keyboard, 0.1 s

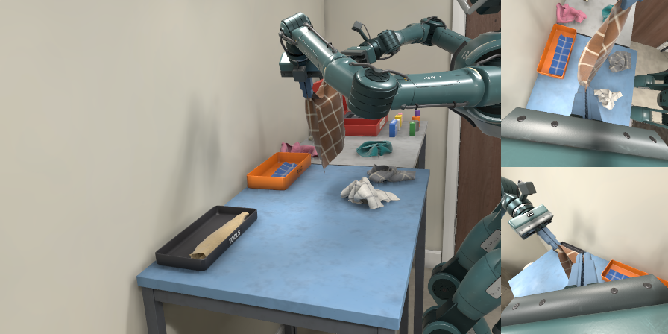R 234 135 1458, -89 30 -35, -36 1 93, 2. L 144 178 1317, 17 82 55, 94 4 -35, 2. Base. Camera 499, -2 28 96, 100 7 0

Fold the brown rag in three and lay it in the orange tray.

R> d2 f4 w4 q2 x2 L> d2 r7 k3 e3 j2 x2
